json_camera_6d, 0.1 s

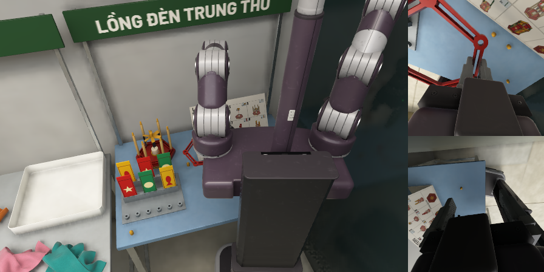R 540 -44 1109, 4 72 69, 35 64 -69, 94. L 66 31 1350, 5 73 68, 83 -41 38, 16. Base. Camera 1140, -5 -72 -69
{"right": {"position": [0.540, -0.044, 1.109], "rotation": [0.937, -0.267, 0.223, 0.346, 0.637, -0.689], "gripper": 0.094}, "left": {"position": [0.066, 0.031, 1.350], "rotation": [-0.559, -0.546, 0.624, 0.828, -0.414, 0.378], "gripper": 0.016}, "base": [0.000, 0.000, 0.000]}

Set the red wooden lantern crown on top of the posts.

{"right": {"position": [0.539, -0.044, 1.108], "rotation": [0.937, -0.269, 0.222, 0.346, 0.637, -0.689], "gripper": 0.094}, "left": {"position": [0.017, 0.012, 1.346], "rotation": [-0.458, -0.592, 0.663, 0.888, -0.343, 0.306], "gripper": 0.000}, "base": [0.000, 0.000, 0.000]}
